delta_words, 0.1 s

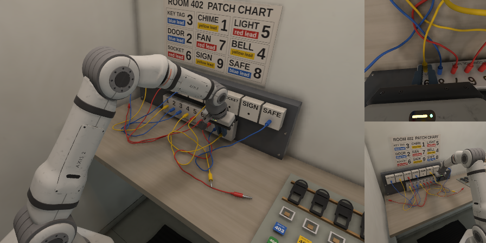R 170 541 784, 26 91 32, -78 1 63, 13. Camera 608, 1 53 85, 100 -2 0

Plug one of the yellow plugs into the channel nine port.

R right 5 away 7 tipaway 0 close 13
